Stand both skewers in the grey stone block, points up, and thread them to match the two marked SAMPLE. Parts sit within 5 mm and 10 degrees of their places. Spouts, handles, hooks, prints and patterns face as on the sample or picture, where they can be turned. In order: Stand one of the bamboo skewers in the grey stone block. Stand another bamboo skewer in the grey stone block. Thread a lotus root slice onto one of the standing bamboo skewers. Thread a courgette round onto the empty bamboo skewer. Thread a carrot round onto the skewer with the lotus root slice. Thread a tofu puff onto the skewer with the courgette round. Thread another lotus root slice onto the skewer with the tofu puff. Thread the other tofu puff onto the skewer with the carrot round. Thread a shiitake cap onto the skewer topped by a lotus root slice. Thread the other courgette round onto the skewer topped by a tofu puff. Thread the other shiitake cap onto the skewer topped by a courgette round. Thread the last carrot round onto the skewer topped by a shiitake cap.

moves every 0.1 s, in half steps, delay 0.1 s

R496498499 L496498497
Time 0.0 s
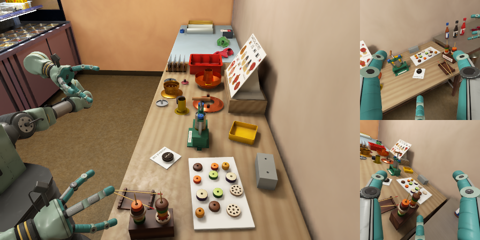C536 R451626343577507563562514423142t500418647i571541647m429541647e389681273 L409605456589529465472475407142t500582647i571459647m429459647e374648506

R496494499 L496494497
R496486499e500490502 L496488497e500492500
R498476498e500480502 L498476500e500480500
R498462498e498466502 L498462500e500468498
R498452498e498454502 L496450499e500456498
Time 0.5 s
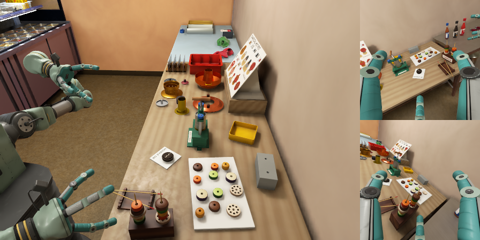C536 R451625343577507563562514423142t500418647i571541647m429541647e389680273 L409604456589529465472475407142t500582647i571459647m429459647e374647506

R496438499e502442500 L496438497e500444500
R496428499e506432499 L496428497e500432502
R496426499e509430498 L496426497e500428502
R496430497e506434499 L496430497e500434502
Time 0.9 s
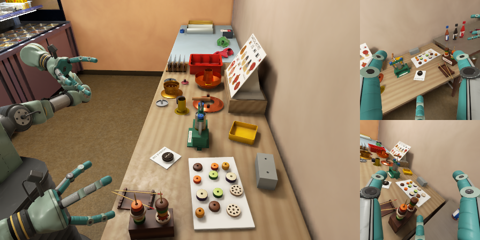C536 R451616343577507563562514423142t500418647i571541647m429541647e389671273 L409596456589529465472475407142t500582647i571459647m429459647e374638506

R498436498e502440500 L496436497e500440500
R498438498e500442502 L498440498e500444500
R498438498e500442502 L498438500e500444498
R496438499e500442502 L498438500e500444498
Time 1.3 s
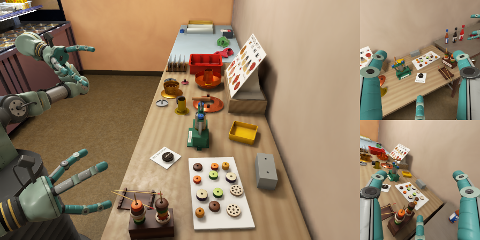C536 R451606343577507563562514423142t500418647i571541647m429541647e390661273 L409585456589529465472475407142t500582647i571459647m429459647e374627507

R496438497e500442500 L496436499e500442500
R496440499e500444502 L496440497e500446498
R496440497e500444502 L496440497e500446498
R496440497e500444502 L496440497e502446498
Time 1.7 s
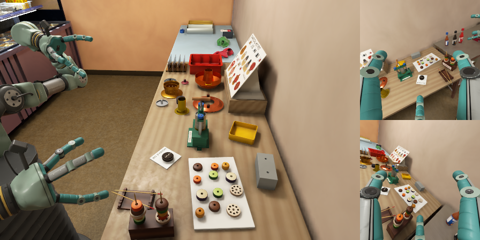C536 R451596343577507563562514423142t500418647i571541647m429541647e390652273 L409575456589529465472475407142t500582647i571459647m429459647e374618507

R496440497e500442500 L496438497e500444500
R498440500e500444500 L496440497e500444500
R498440500e500444502 L496440497e500446498
R498440498e498444502 L496440499e502446498
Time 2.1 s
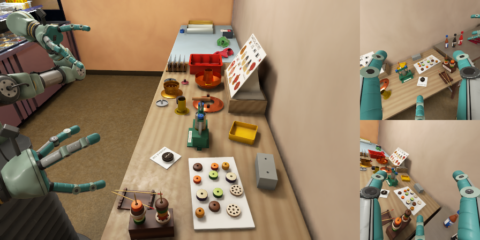C536 R451587343577507563562514423142t500418647i571541647m429541647e390642273 L409566456589529465472475407142t500582647i571459647m429459647e374609507

R496438497e500442502 L496438499e502444498
R496440497e500444502 L496440499e500446498
R496440497e500444502 L496442497e500446498
R496444499e497448504 L496444497e500450498
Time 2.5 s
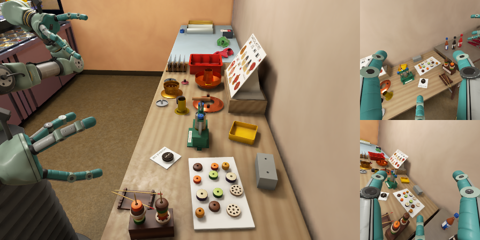C536 R451578343577507563562514423142t500418647i571541647m429541647e390633273 L409557456589529465472475407142t500582647i571459647m429459647e374599507

R496452499e491454504 L498452498e503458494
R496462499e491466504 L498462498e503470494
L496476497
hold
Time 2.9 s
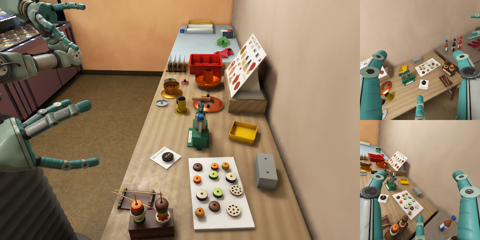C536 R451570343577507563562514423142t500418647i571541647m429541647e389625273 L409549456589529465472475407142t500582647i571459647m429459647e374592506

hold
hold
hold
hold
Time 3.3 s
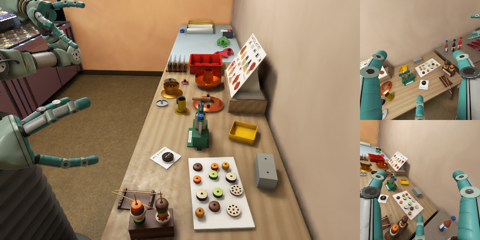C536 R451569343577507563562514423142t500418647i571541647m429541647e389624273 L409548456589529465472475407142t500582647i571459647m429459647e374591506

R496494497 B500501499
B500504494
B499509484
B499516472
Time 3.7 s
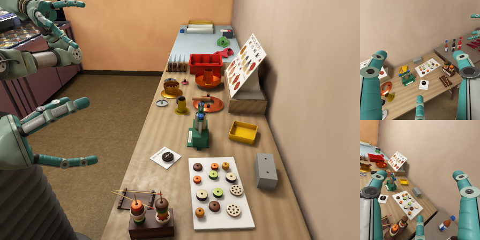C536 R451569342578507563561514422142t500418647i571541647m429541647e389624274 L409548455589529464471475408142t500582647i571459647m429459647e375591506

L499498504 B499524461
B500531450
B499536441
B500541432
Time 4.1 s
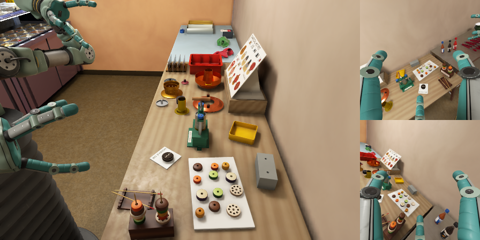C536 R449569338584507553552514416142t500418647i571541647m429541647e380624276 L420548455584529454461475411142t500582647i571459647m429459647e389591510

B500545426
B500548420
B500550416
B500552413
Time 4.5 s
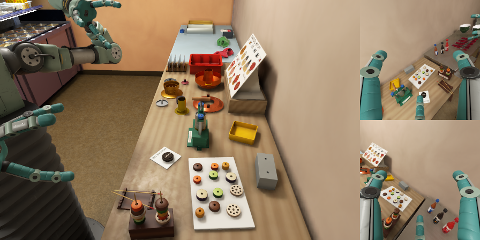C536 R444569332593507535534514407142t500418647i571541647m429541647e365624285 L441548452573529438443475422142t500582647i571459647m429459647e420591512

B501553412
B500553413
B501551415
B500548420
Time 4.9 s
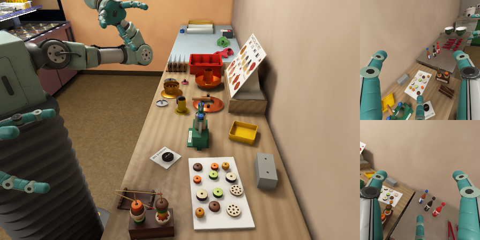C536 R437569326599507512511514402142t500418647i571541647m429541647e349624299 L462548444556529422426475437142t500582647i571459647m429459647e456591506

B500545425
B499541432
B500536440
B500530450
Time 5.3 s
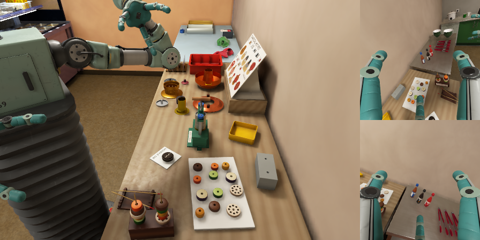C536 R430569322599507491491514401142t500418647i571541647m429541647e337624314 L479548432539529413415475454142t500582647i571459647m429459647e486590494

B499524461
B499517471
B499510483
hold
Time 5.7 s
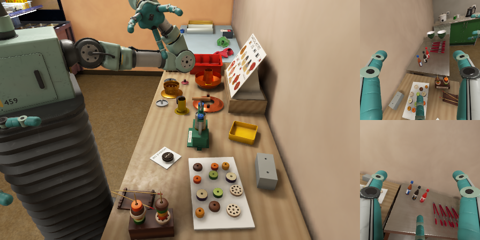C536 R427569321598507481480514403142t500418647i571541647m429541647e333624323 L486548425530529409411475463142t500582647i571459647m429459647e502590485

hold
hold
hold
hold
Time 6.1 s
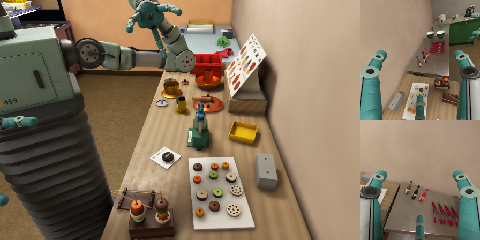C536 R425569320598507481480514403142t500418647i571541647m429541647e332624324 L485548425530529409410475463142t500582647i571459647m429459647e503590484

hold
hold
hold
hold
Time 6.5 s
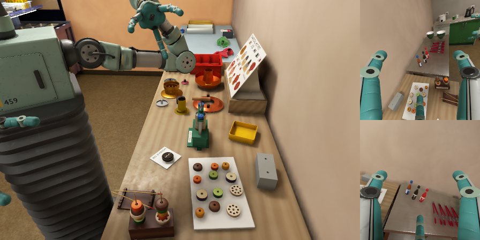C536 R427569321598507481480514403142t500418647i571541647m429541647e333624324 L486548425529529409411475463142t500582647i571459647m429459647e503591484

hold
hold
L496498499500502502500
L493500495501504504500
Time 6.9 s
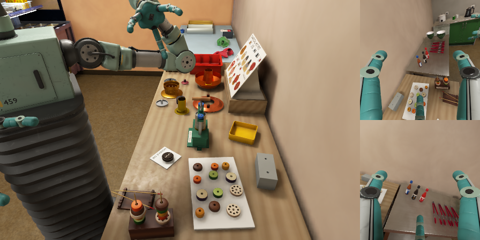C536 R426569320598507481480514403142t500418647i571541647m429541647e332624324 L486548425529529409411475463142t500582647i571459647m429459647e503590484

L488502488502506509500
L481504482502510513500e498502502
L476506475503512517500e497504504
L469510470504516521500e497506504
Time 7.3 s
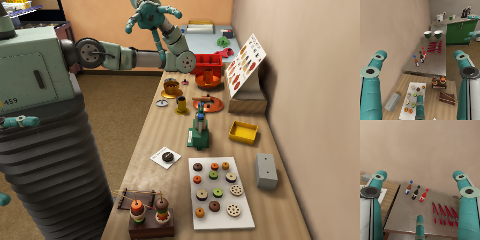C536 R426569321598507481480514403142t500418647i571541647m429541647e333624324 L484549423525532408411471466142t500582647i571459647m429459647e503590483

L464512466505520525500e498506502
L456514463504522531500e498508500
R498498502 L449514460505526540500e498510500
L439514458507528548500e497506504
